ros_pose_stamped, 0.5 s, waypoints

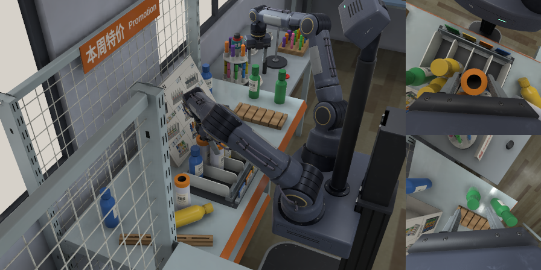R 480 -517 207, 0 1 -100, -83 -56 0, 58. L 425 34 147, -35 -12 -93, -32 95 0, 65. Base. Camera -113 1234 1278, 35 -69 -64, -90 -43 -2
right_pose: {position: {x: 0.4801, y: -0.5171, z: 0.2075}, orientation: {x: -0.885, y: 0.466, z: 0.002, w: 0.004}}
right_gripper: {position: 0.0580}
left_pose: {position: {x: 0.4253, y: 0.0344, z: 0.1465}, orientation: {x: 0.159, y: -0.969, z: 0.030, w: 0.184}}
left_gripper: {position: 0.0652}
base: {forward: 0.0000, left: 0.0000, turn_left: 0.000}

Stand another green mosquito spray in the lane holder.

right_pose: {position: {x: 0.4840, y: -0.5273, z: 0.1925}, orientation: {x: -0.881, y: 0.472, z: 0.001, w: 0.001}}
left_pose: {position: {x: 0.4251, y: 0.0345, z: 0.1466}, orientation: {x: 0.159, y: -0.969, z: 0.030, w: 0.185}}
base: {forward: 0.0000, left: 0.0001, turn_left: 0.000}
